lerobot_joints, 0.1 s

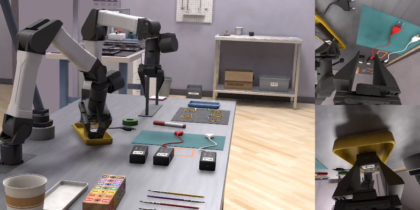R joints 59 12 116 35 60 -63, 198 33 25, -30 47 -83, -81 -59 -4, 48. L joints 14 1 96 71 67 -64, 351 199 152, 10 -42 -90, 98 18 2, 41. Camera 860 -1656 484, -25 95 -19, 97 26 3
{"right_j1.pos": 59.2, "right_j2.pos": 12.0, "right_j3.pos": 115.7, "right_j4.pos": 35.3, "right_j5.pos": 59.8, "right_j6.pos": -63.1, "right_grip.pos": 64, "left_j1.pos": 13.7, "left_j2.pos": 0.9, "left_j3.pos": 96.4, "left_j4.pos": 70.7, "left_j5.pos": 67.4, "left_j6.pos": -63.5, "left_grip.pos": 55}

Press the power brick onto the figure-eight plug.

{"right_j1.pos": 59.2, "right_j2.pos": 12.2, "right_j3.pos": 115.7, "right_j4.pos": 35.0, "right_j5.pos": 59.4, "right_j6.pos": -63.1, "right_grip.pos": 50, "left_j1.pos": 13.7, "left_j2.pos": 0.9, "left_j3.pos": 96.4, "left_j4.pos": 70.7, "left_j5.pos": 67.4, "left_j6.pos": -63.5, "left_grip.pos": 54}
